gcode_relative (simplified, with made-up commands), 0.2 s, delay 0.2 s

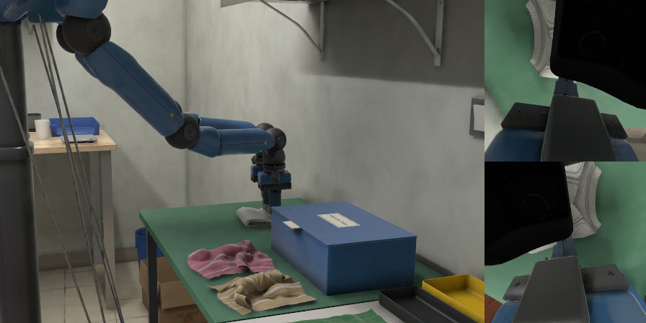R 638 -45 848, 4 5 -100, 99 -16 4, 5. L 653 63 848, 3 -6 -100, -99 15 -3, 3. Base. Camera -39 -1748 1334, 31 93 -18, 95 -32 0

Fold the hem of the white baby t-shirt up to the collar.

T1 G91 G1 X3.3 Y-0.5 Z0.1 A-0.1 B-0.7 C0.0 S27.0
T2 G91 G1 X3.4 Y-0.4 Z0.2 A-0.2 B-0.6 C0.0 S26.8
